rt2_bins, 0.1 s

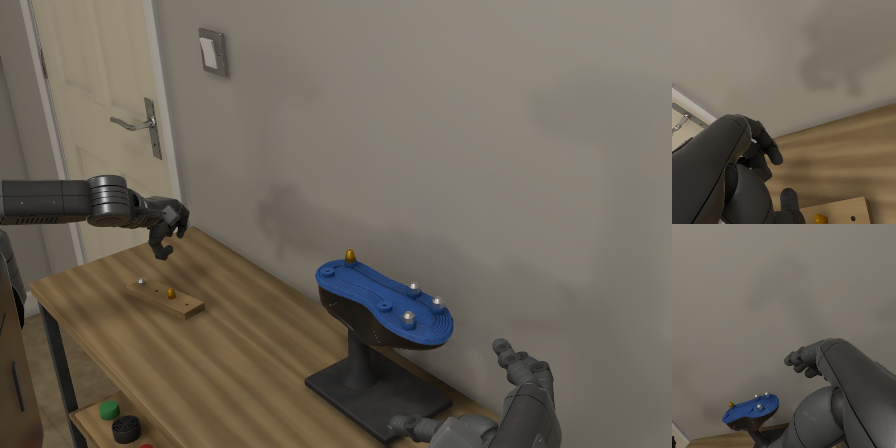R 461 -98 357, -21 95 -22, 93 27 25, 96, tips 15 -12 123, 21 106 124, 4 106 125, -13 107 122, -28 104 102. L 241 733 138, 12 27 -96, -57 -77 -29, 15, tips 18 -26 106, 17 -68 108, 7 -44 74, -10 -40 66, -21 -39 59. Base. Camera 246 -622 785, 20 88 -43, 97 -24 -6

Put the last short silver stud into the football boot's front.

0 128 128 128 128 128 128 0 128 128 128 128 128 128 128 128 128 128 128 128 128 128 128 118 140 118 116 133 138 214 128 128 128 128 128 128 128 128 128 128 128 128 128 128 128 128 128 128
